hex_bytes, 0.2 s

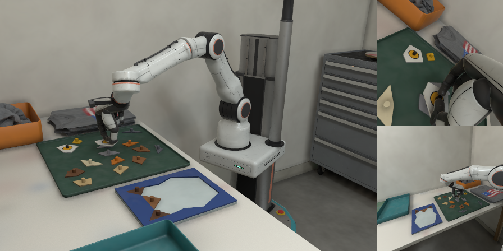R -292 523 1240, -2 100 6, -56 -6 83, 0, tips 24 51 154, 26 80 156, 9 64 91, -14 60 82, -31 59 74. Base. Camera 575, 0 35 94, 100 -1 0

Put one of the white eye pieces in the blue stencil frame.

88261B7E07E882D4A4FFB800800800800800800800800800800800800800800800800800800
